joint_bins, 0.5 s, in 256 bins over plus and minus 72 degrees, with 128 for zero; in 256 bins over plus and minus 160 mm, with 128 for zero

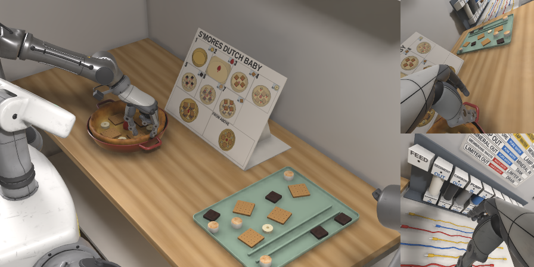R joints 64 71 -39 81 -116 79 -145, 714 -409 237, 0 0 -100, 97 -26 0, 104, tips 9 -10 133, 25 112 135, 7 113 135, -11 113 131. L joints 66 107 -85 119 112 -31 -23, 506 491 103, -1 1 -100, -79 61 1, 20, tips 14 -25 134, 16 -76 136, 7 -47 80, -10 -43 71. Torso joints 692. Base. Camera -81 -942 1163, 39 72 -57, 87 -48 -1

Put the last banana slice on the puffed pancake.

128 128 128 128 128 128 128 255 128 128 128 128 128 128 128 128 128 128 128 128 132 110 126 143 69 128 197 52 128 129 128 128 127 128 128 128 128 128 128 128 128 128 128 128
